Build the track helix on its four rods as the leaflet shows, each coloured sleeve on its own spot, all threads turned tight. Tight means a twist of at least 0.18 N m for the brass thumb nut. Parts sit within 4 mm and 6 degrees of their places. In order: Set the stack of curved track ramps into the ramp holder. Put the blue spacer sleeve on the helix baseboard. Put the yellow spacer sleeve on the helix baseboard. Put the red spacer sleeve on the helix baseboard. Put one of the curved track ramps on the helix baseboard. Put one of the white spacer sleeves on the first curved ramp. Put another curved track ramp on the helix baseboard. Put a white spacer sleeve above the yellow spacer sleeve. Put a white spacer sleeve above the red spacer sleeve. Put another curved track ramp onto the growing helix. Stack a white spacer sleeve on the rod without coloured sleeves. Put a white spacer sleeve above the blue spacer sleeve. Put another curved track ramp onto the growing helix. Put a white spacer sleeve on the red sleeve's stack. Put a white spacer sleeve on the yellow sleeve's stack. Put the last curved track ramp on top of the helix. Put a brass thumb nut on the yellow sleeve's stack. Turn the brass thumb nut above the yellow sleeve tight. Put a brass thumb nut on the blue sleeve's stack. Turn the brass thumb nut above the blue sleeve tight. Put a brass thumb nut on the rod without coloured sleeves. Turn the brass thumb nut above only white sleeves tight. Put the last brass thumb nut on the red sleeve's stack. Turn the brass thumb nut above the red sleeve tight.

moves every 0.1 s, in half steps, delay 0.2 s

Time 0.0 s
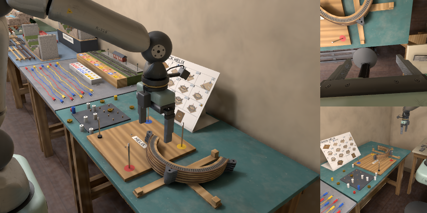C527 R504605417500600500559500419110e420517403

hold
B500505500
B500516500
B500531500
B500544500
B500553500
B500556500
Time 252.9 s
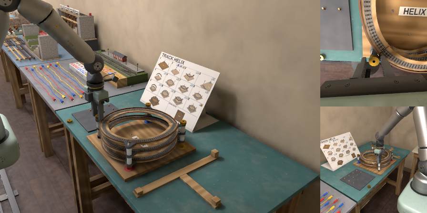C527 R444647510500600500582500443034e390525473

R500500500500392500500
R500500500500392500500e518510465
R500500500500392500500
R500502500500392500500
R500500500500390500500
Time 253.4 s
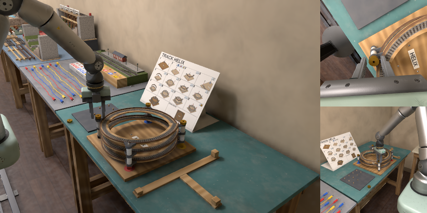C527 R443647510500600500590500543034e394528465

R501500499500390500500
R500500500500398500500
R499500501500424500500
R500500500500452500500
R500500500500478500500
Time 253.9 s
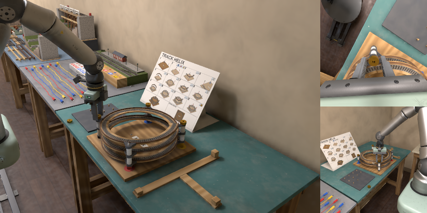C527 R443647510500600500514500599034e398531457

hold
hold
R500500500500500500466
hold
hold
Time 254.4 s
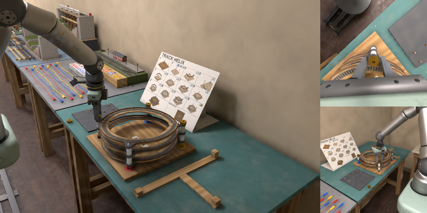C527 R443647510500600500498500600034e399532456

hold
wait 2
R500500500501546501500
R500502500500592500500
R500502500500608500500
R500502500500610500500
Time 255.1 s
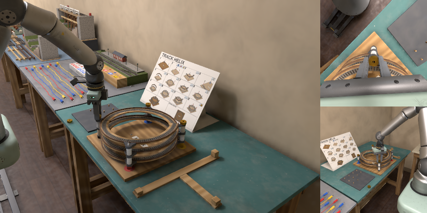C527 R443647510500600500512500599023e398531457

R500502500500610500500e485490529
R500502500500608500500
R499502499500608500500
R499502499500610500500
R499502499500610500500
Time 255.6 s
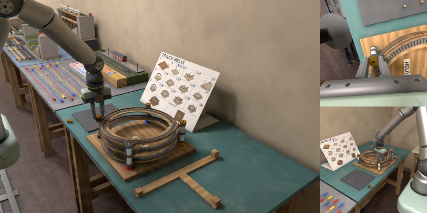C527 R444647511500600500595500530023e393527468

R499502499500608500500
R499502499499608501500
R499502499499610501500
R499502499500610500500
R499502499500608500500
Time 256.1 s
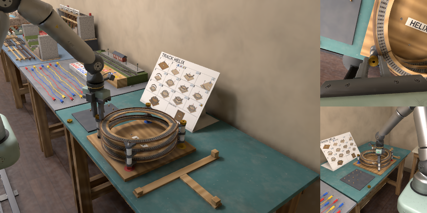C527 R444647511500600500574500433023e389525476

R497502500499608501500e495498517
R497502500499608501500
R497502500500608500500
R497502500500610500500
R497502500500610500500
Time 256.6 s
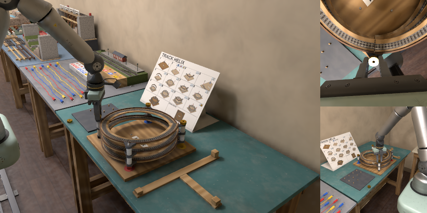C527 R444647510500600500490500401023e387524480

R497502500500608500500
R497502500501608501500
R499502501501608501500
R499502501500608500500
R499502501500610500500
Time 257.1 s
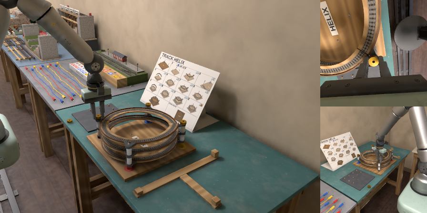C527 R444647510500600500405500469023e384524488

R499502501500610500500e495502514
R499502501500604500500
R499502501500576500500
R499502501500546500511
R499502501500522500500
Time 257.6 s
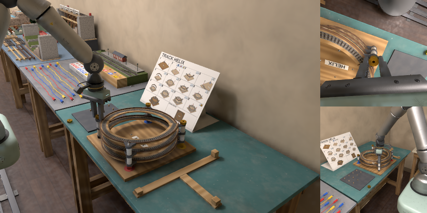C527 R444647510500600500422500563023e382524492

hold
hold
R500500500500492500500
R500500500500454500500
R501500499500412500500
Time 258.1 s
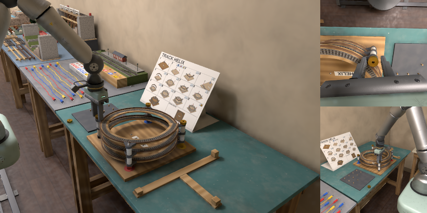C527 R443648510500600500432500574034e382525493

R501500499500394500500
R501500501500392500500
R500500500500390500500
R500500500500390500500
R500500500500392500500
